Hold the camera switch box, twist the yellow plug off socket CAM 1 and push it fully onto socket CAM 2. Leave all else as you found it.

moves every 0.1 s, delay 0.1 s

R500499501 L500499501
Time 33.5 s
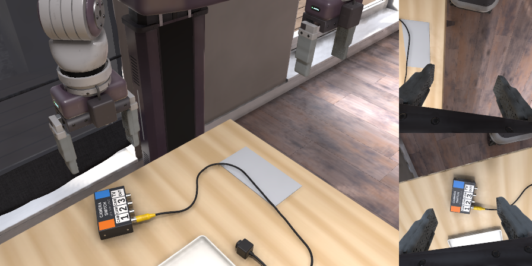C541 R460603364500600499580501560094e462483395 L555589411500600500581500559094e550479456

R500500501500498500500 L498500500500498501500
R501501501500495500500 L494500498500496503494
R501503501500492500500 L488501495501493505500
R501505500500488500500 L483502493501489507495
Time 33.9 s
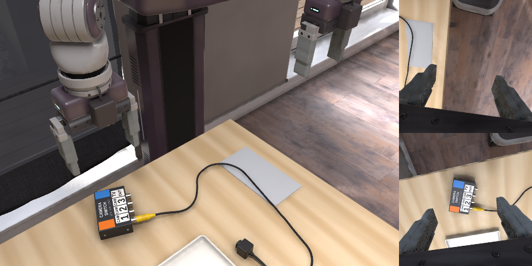C541 R460604364500600500576500565094e462484394 L552589409496600501577503564088e550480455

R501506500499485500500 L480503491501486509500
R501506500499484500500 L479503489502486510494
R501506500500483500500 L478502488502485511500
R502507500500483500500 L477502489501485511494
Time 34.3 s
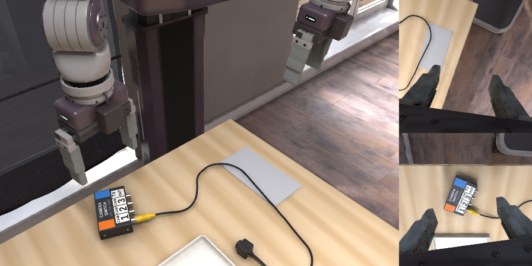C541 R461607363500600499560501580094e463486393 L544591405484599502563509577077e549483452

R502507500500483500500 L477502489501485511500
R501507500500483500500 L477502488501484511495
R501507500500484500500 L477502488501484511500
R501506499500484500500 L478502488501485511494
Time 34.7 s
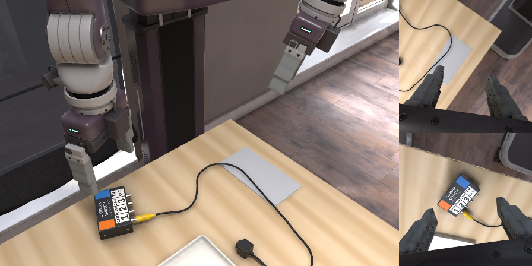C541 R461611363500600500537500593094e463489391 L533592399468595498540515590066e549487448

R502506500500483500500 L478502488501485510500
R502507500499483500500 L478502487501485510495
R501507500499484499500 L478502487501485511500
R501507500500484499500 L478501487501484511494
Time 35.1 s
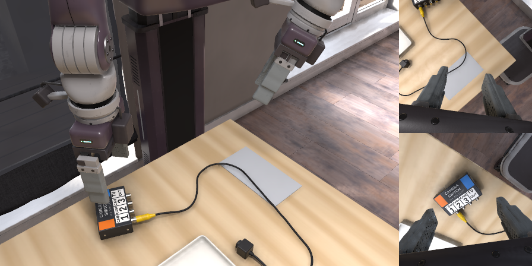C541 R462615362500600500509500600094e463493389 L522593392453588491513517598055e547492445

R501507500500483500500 L478501488502484511500
R501506500500483500500 L478501487501485511494
R501506500499485500500 L480502488501486510500
R501505499499486500500 L482501490501487509495
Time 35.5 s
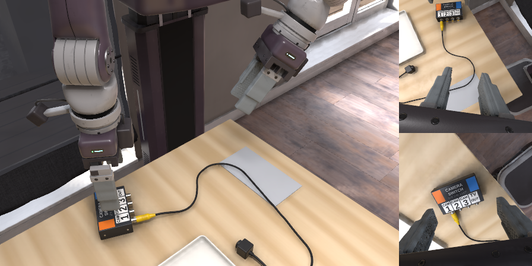C541 R462619361500600500483500599094e463496387 L512595386443580482489514598043e545497443

R501504500500489500500 L486500492500489507500
R501502501500493500500 L490500495500492505500
R501501501500496500500 L495500498500496503500
L498499500
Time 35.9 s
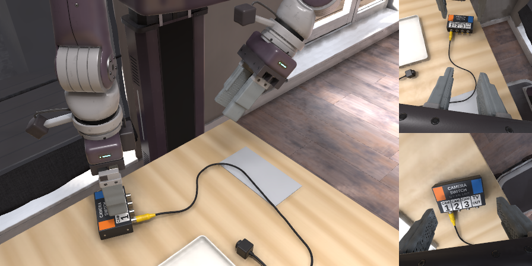C541 R462620361500600500471500596094e463498386 L508595383440576476476512596038e544499442

hold
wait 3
R500498502
R500497503 L501498502
L501498503
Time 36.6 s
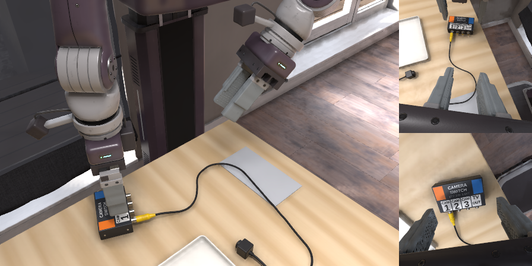C541 R462620361500600500471500596094e463498386 L507595383440576476476512596038e544499442

hold
hold
R500501501
R500508498
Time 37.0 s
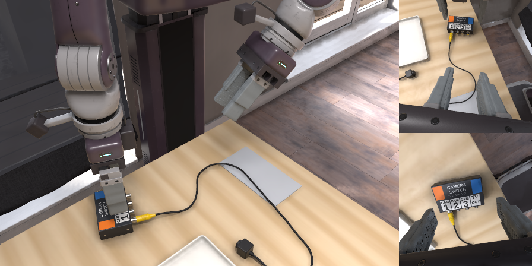C541 R462620361500600500471500596094e463498386 L508595383440576476476512596038e544498442

R500515495499499500500
R500515495
R500512496
R500511499
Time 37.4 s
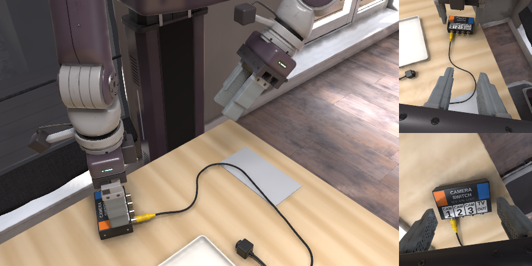C541 R462627359500600500470500595094e463504384 L508595383440576476476512596038e544498442

R500511501
R500511501
R500512501500500501500
R500510501
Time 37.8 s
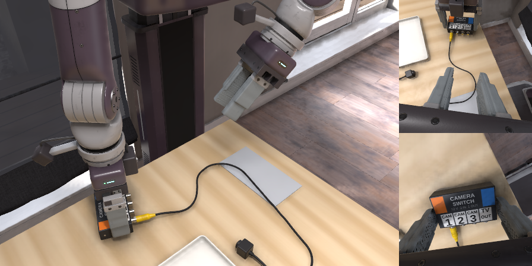C541 R462633358500600500470500595094e463509382 L508595383440576476476512596038e544498442

R501507501 L500499501
R501503502
R500500502
hold
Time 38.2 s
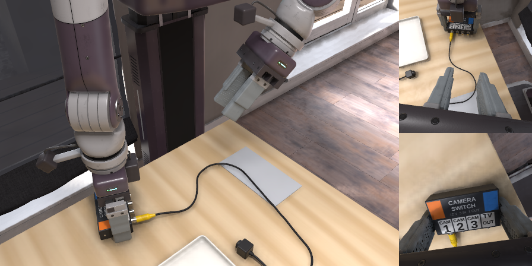C541 R462635358500600500470500595094e464511381 L508595383440576476476512596038e544498442

R500499501500500500460
R500499501500500500460
R500499501500500500460
R500499501500500500490
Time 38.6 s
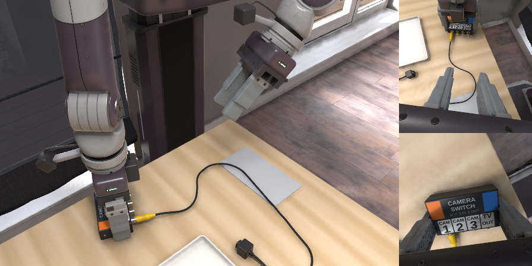C541 R462635359500600500470500595090e464511381 L508595383440576476476512596038e544498442

R500499501499500500490
R500499501500500500490
hold
hold
hold
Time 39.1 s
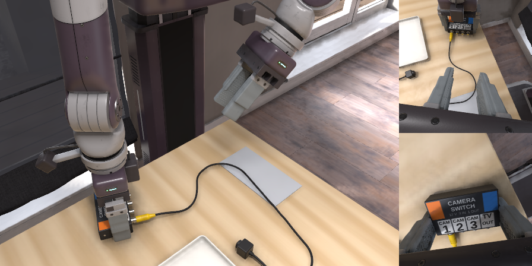C541 R462635358500600500470500595090e463511381 L508595383440576476476512596038e544498442

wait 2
R500490501 L495503498500497501500
R501481502500499499500 L489508493501495503500
R504476504501496496500 L483514488501493505500
R508476507503493493500 L478518484500491506500
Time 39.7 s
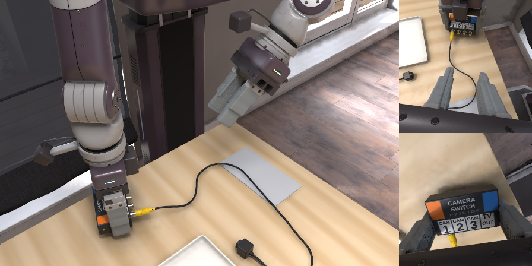C541 R463630359501600500469500595090e463508382 L504597381439574474471510595038e542501441

R511483510505491491500 L474521481500489507500
R513490511506489490500 L473522479501488508500
R513494510505489489500 L475521481501489507500
R512496509504491490500 L479518484500490506500
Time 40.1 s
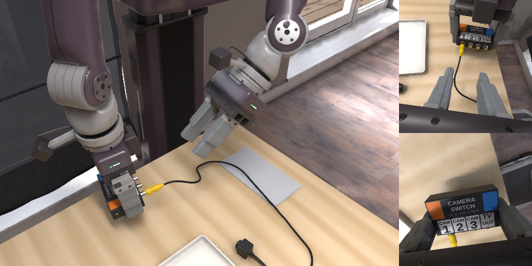C541 R467624363513599508455498589090e462502385 L492607372436568466456503590038e536513437

R509497508503493493500 L484512488499492505500
R506497506502495495500 L490507493499495503500
L496503498
L499500500500499501500
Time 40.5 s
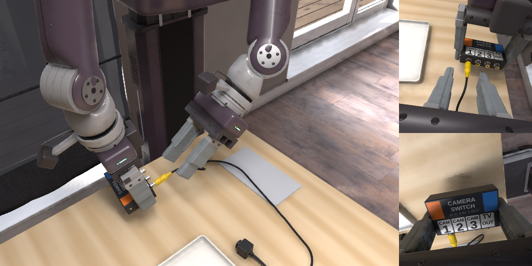C541 R471623365522597514446500584090e460503385 L486612367435565460447500585038e532523436

hold
L500499501
R500499502 L499499501
L495500500
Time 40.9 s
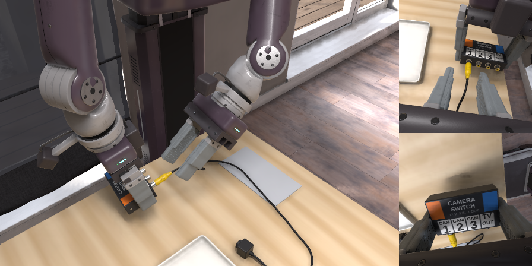C541 R471623365522597514446500584090e460503385 L486612367435564460447500585038e532524436

L491502499499500500492
L487506496
L486508494499500499486
L489507496
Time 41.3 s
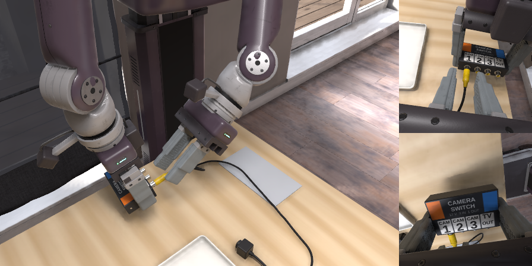C541 R471623365522597514446500584090e460503385 L481615365435564459447500585022e530527435

L493505497
hold
hold
hold
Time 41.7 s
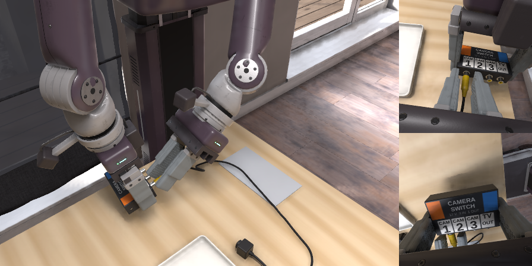C541 R471623365522597514446500584090e460503385 L479617363436565459447501585022e527531435

L500499502500500500478
hold
hold
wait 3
L501499501506498504500
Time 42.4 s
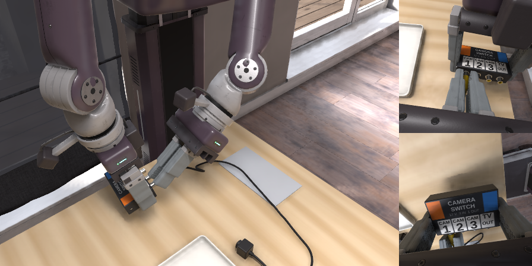C541 R471623365522597514446500584090e460503385 L479617364435565459447501585010e527531435

L502498502513496509500
L503498502515495510500
L504498502515494510500
L504498502515494509500
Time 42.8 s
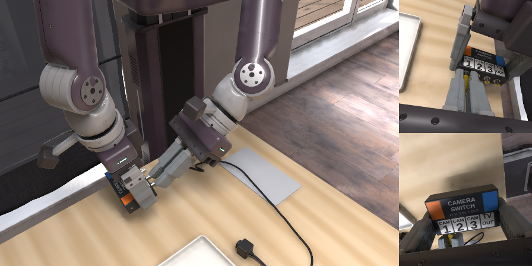C541 R471623365522596514446500584090e460503385 L479617364430564467445482581010e530534434

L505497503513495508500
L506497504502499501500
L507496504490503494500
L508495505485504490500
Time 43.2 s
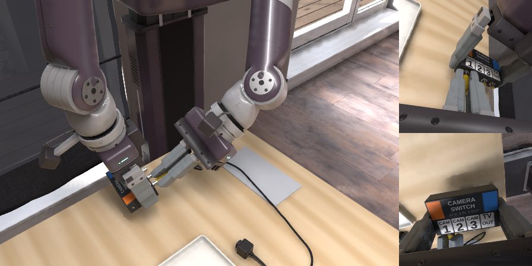C541 R471623366523596515446500584090e461503385 L480617364427562472443467576010e531535433

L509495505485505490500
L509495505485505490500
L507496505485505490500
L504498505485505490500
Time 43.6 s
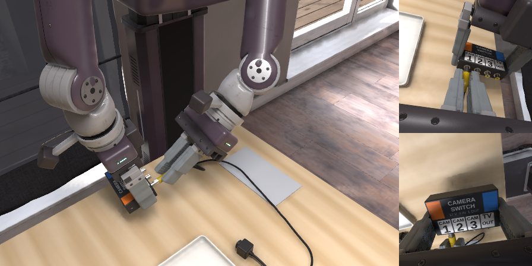C541 R471623365522596514446500584090e460503385 L482616365433564463445491583012e530529434

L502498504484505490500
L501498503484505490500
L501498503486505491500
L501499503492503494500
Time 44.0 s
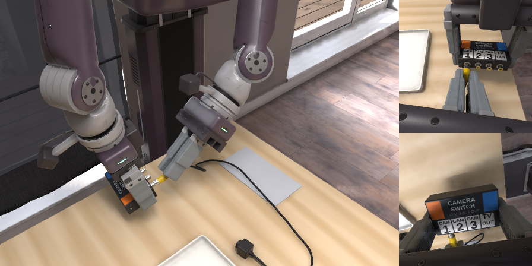C541 R471623365522597514446500584090e460503385 L483615366440563450453523585010e528526438

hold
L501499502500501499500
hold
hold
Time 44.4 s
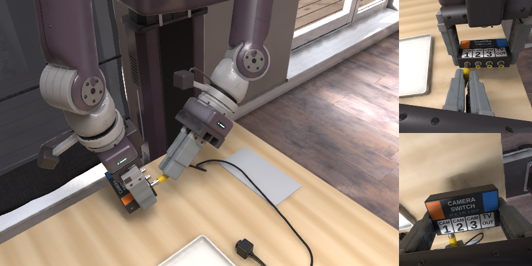C541 R471623365522596514446500584090e460503385 L483615366441563449456528585010e528526439

L501498502500500500511
hold
hold
L500499502
